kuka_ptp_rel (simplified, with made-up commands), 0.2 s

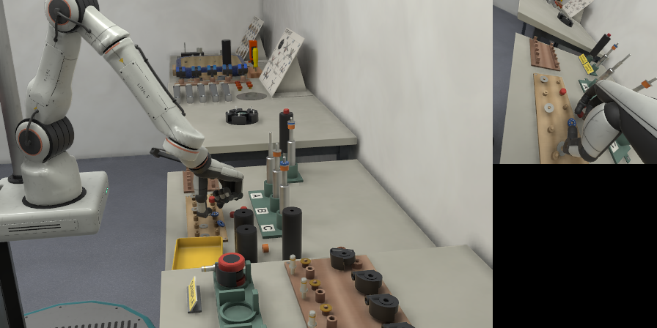R joints 27 17 128 -105 -51 69, 502 -64 28, 1 3 -100, 66 75 3, 17, tips 24 39 155, 25 94 157, 9 61 105, -14 57 94, -30 56 85. Torso joints 397. Base. Camera 425 -1483 701, 11 93 -35, 99 -13 -3

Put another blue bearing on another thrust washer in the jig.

PTP_REL {A1 0.05, A2 1.09, A3 0.02, A4 0.83, A5 0.59, A6 -1.61}
